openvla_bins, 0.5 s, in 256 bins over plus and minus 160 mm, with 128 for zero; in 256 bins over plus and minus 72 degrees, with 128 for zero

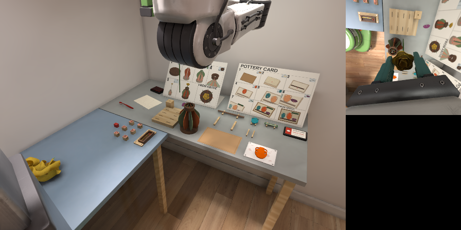R 32 -301 916, 5 83 56, 26 -55 80, 49. Base. Camera 1452, -4 -83 -55

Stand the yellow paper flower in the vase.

131 131 122 128 128 128 132 128 128 128
